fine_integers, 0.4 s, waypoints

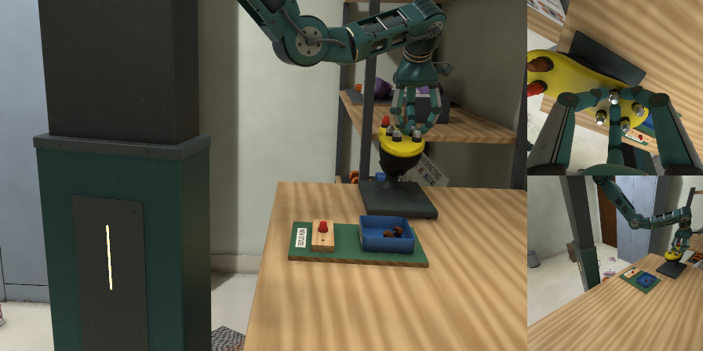R 427 -396 1005, 3 -4 -100, -98 -22 -2, 22, tips 0 -20 153, 16 9 152, -17 10 152. Base. Camera -832 -432 1207, 93 28 -25, 29 -96 1
42669,-39618,100479,24397,-19552,737,2221,0,-2031,15276,1627,940,15227,-1655,956,15223,0,0,0

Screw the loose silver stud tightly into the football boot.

42804,-39748,100528,30369,-6762,583,2301,0,-2067,15290,1624,964,15265,-1694,1005,15242,-23,0,1
